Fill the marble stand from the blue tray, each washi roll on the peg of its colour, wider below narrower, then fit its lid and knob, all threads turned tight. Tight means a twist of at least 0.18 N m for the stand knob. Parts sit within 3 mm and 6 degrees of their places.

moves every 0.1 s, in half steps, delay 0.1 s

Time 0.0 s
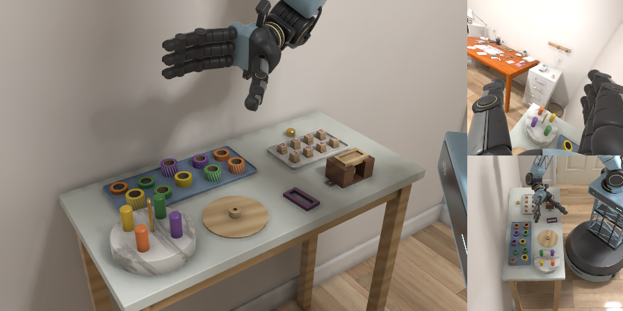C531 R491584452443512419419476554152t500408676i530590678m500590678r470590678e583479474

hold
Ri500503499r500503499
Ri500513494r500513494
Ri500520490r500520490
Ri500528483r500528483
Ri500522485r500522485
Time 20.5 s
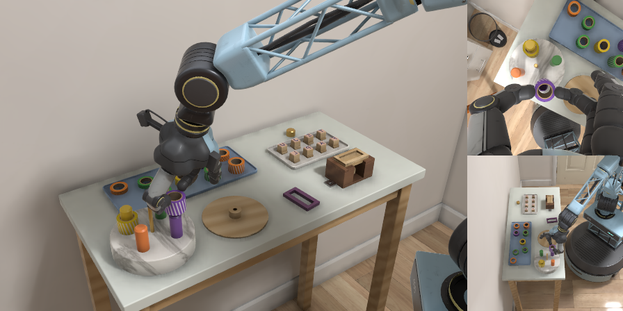C531 R471638437474594520551496586032t500471658i530594676m500526661r470600674e592524403

Rr500497501
Rr500497501
hold
R498506499
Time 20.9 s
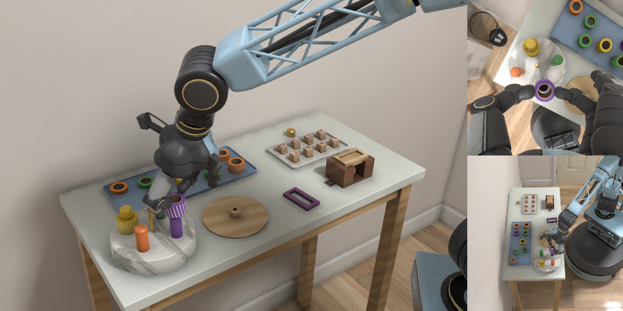C531 R471639437474595520551496586032t500471658i530594676m500526661r470595676e592524403

R496516500
R497524498
R498530499
R500544500
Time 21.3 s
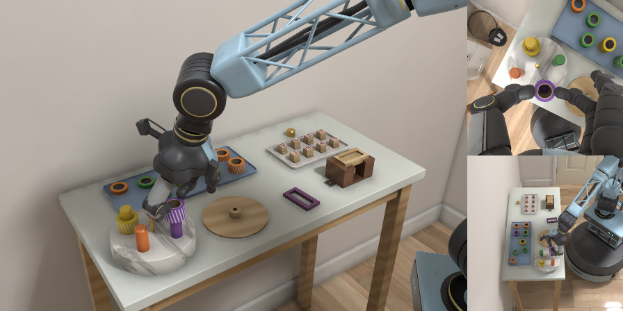C531 R470643437474595520551496586032t500471658i530594676m500526661r470594676e589525403

R500556500
R500546500
R500530500
R500512500t500506497m500491496
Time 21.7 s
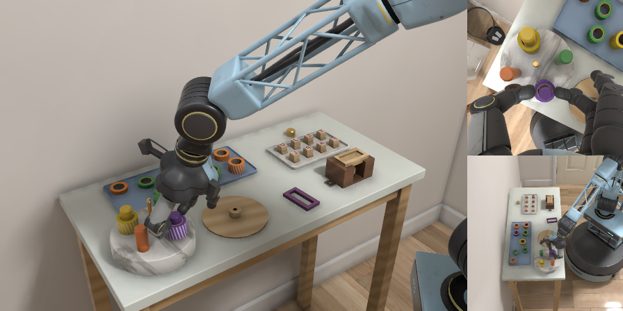C531 R470653437474595520551496586032t500471658i530594676m500526661r470594676e584526402

R500504500t500505497m500493497
Rm500492497
Rm500493497
Rt500504498m500494498
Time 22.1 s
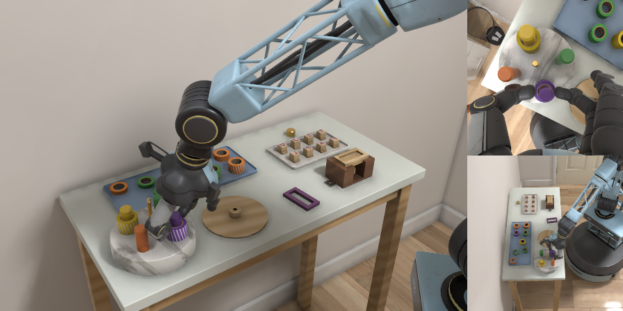C531 R470653437474595520551496586032t500471658i530594676m500526661r470594676e584526402

Rt500501499m500498499
Rt500499500m500501500
R500502500500498500500
R500498500t500499500m500502500
R500488500t500498500
R501474503t500496500i500506497m500504500r500506497
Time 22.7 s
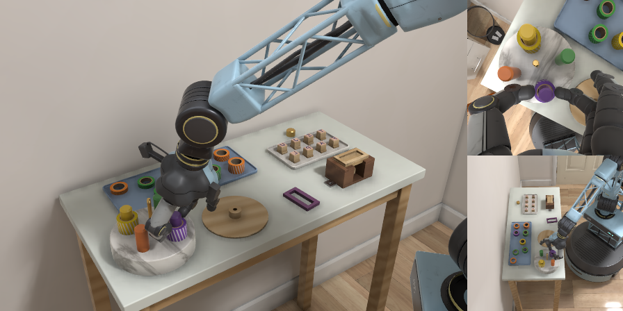C531 R470653437474595520550496586034t500470658i530594676m500527660r470594676e585526402

R505458515500498500500t500497500i500516491r500516491
R507450533500496500500i500517491r500517491
R514468563500492500500i500516490r500516490
R520494588500490500500i500514491r500514490
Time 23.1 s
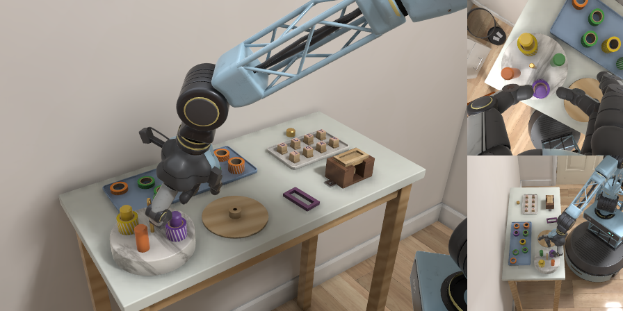C531 R471644442473594519548496587040t500467658i530609669m500531661r470609668e590525404

R522514599500490500500i500512491r500512490
R524520600500490500500i500509493r500509493
R522522599500490500500i500504496
R524522600500490500500i500504496r500503498
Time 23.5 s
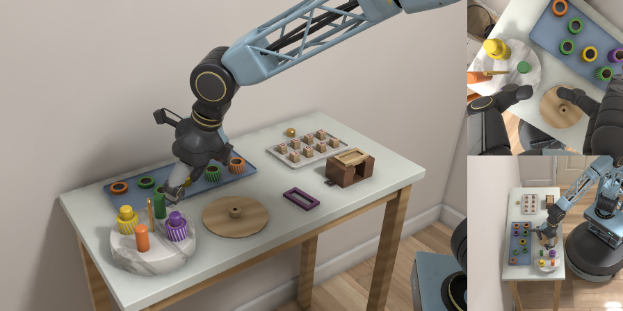C531 R476647462472595517541496591041t500467658i530622660m500531661r470623658e587525409

R523524598500492500500i500503497
R523524598501492498500i500505496
R523524598501490498500
R522524597500490500500i500503497
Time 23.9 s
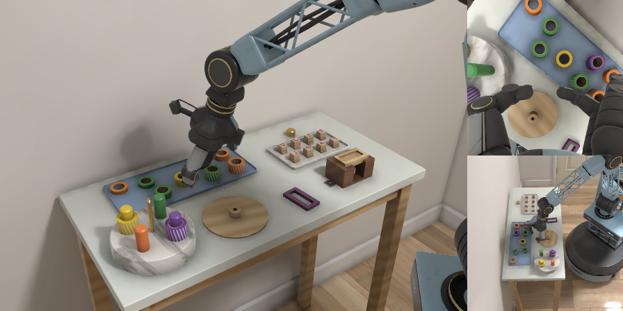C531 R481652483472595515535496594041t500467658i530624658m500531661r470625657e581527415

R520522584502492501500
R516520569502494501500
R510516544502496501500
R506512525
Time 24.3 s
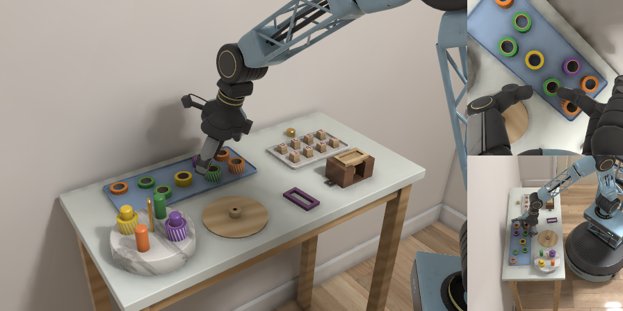C531 R485657500471595513529496596041t500467658i530625656m500531661r470625657e576530423

R502506508500498500500
hold
hold
hold
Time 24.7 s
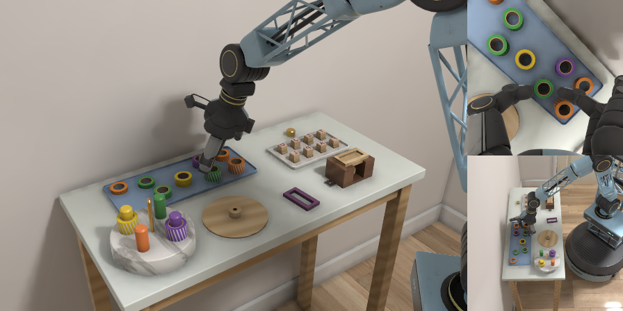C531 R486658502471595512528496596041t500467658i530625656m500531661r470625657e575530424

R501512498
R501524498503500499500
R501528498
R501522498
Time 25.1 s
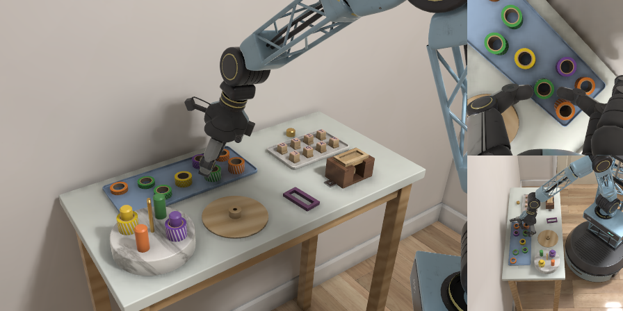C531 R486661502471595513528495596041t500467658i530625656m500531661r470625657e573531424

R502514501
R500506500
hold
hold
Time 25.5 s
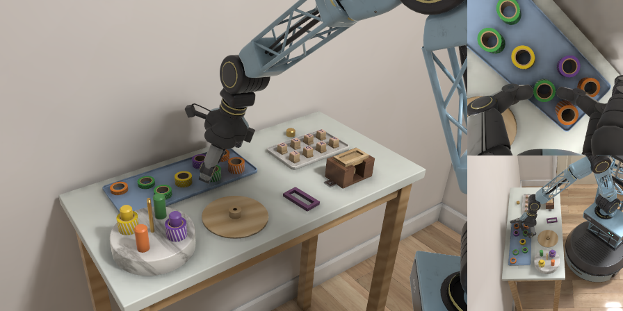C531 R486664502471595514528495596041t500467658i530625656m500531660r470625657e573531425

Rt500502500m500498499
Rt500506500m500494499
Rm500495500
R500500500500498500500m500495500
Rt500500499i500499501m500498499
R500500500t500501499i500496504m500495498r500497502
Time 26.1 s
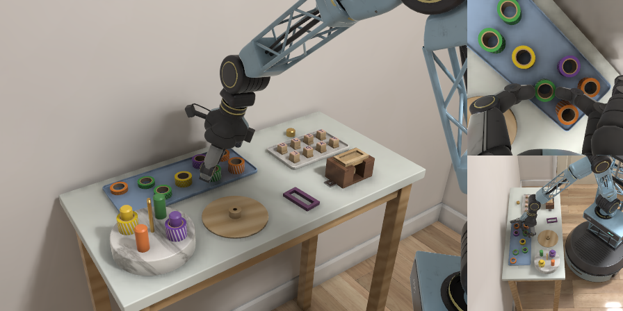C531 R486663502471595513527495596034t500470658i530625656m500528660r470625657e573531425

R500490500500498500500t500502499i500493506m500494498r500496504
R499476497500496500500t500503499r500496504
R494468487500486500500t500504499m500494498r500493506
R487468473500474500500t500505498i500493505m500493497
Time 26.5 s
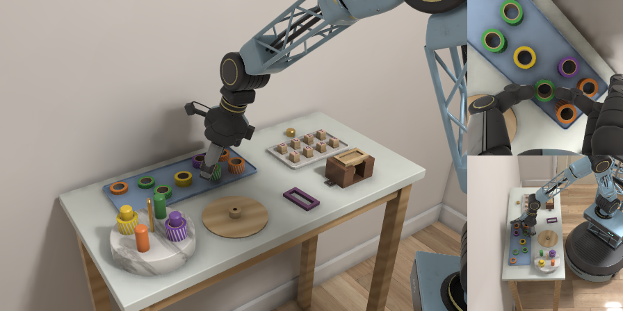C531 R486660501471595513525495597034t500470658i530618662m500527660r470622660e575530424

R480470461499466502500i500492506m500492497r500493505
R477472457497462501500t500506498i500492506m500491497r500495503
R477476455498460499500t500506497i500492505m500490496r500497502
R475476453500460500500t500507497i500493505m500489496
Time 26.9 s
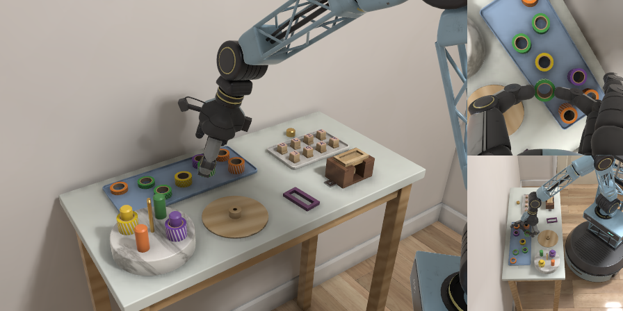C531 R481654493468595504499495600033t500470658i530611668m500527660r470608670e578529423

R476476452500462500500t500508497i500494503m500488495
R476476452500462500500i500496502
R476478452497462501500t500509496i500499500m500487494
R476478452497462501500i500496502m500486494
